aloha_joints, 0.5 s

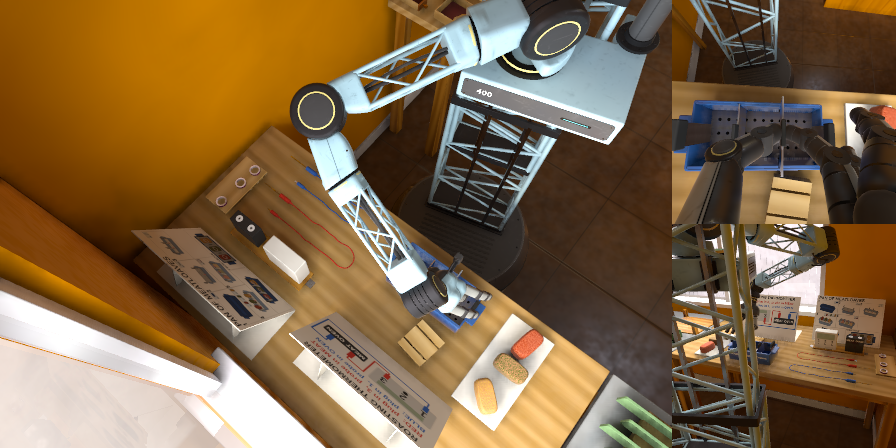R joints 52 100 60 108 -78 72 -24, 488 42 146, -46 18 -87, 27 96 6, 0, tips 0 -13 175, 30 94 176, 0 9 177, -30 95 176. Torso joints 894. Base. Camera 950 11 1526, -33 -22 -92, -43 90 -6
[0.900, 1.737, 1.054, 1.883, -1.362, 1.249, -0.417, 0.00, 0.000, -0.013, 0.175, 0.030, 0.094, 0.176, 0.000, 0.009, 0.177, -0.030, 0.095, 0.176, 0.894, 0.000, 0.000, 0.000]

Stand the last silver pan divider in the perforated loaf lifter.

[0.893, 1.757, 1.051, 1.849, -1.353, 1.264, -0.437, 0.00, 0.000, 0.006, 0.165, 0.030, 0.094, 0.176, 0.000, -0.022, 0.159, -0.030, 0.095, 0.176, 0.892, 0.000, 0.000, 0.000]
